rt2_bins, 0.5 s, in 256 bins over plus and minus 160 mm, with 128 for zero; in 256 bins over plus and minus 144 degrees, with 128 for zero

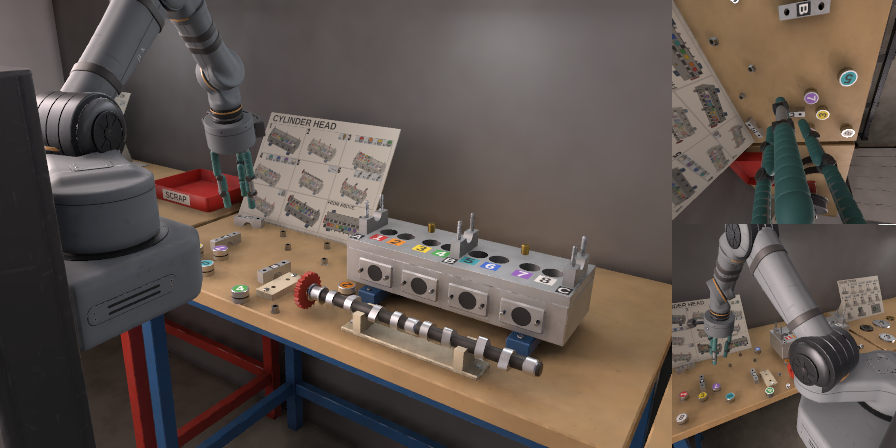R 570 288 960, 25 14 -96, -83 -48 -29, 47. Base. Camera -318 -641 1359, 75 56 -34, 60 -80 0

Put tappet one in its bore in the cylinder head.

0 109 224 83 122 138 132 161 128 128 128
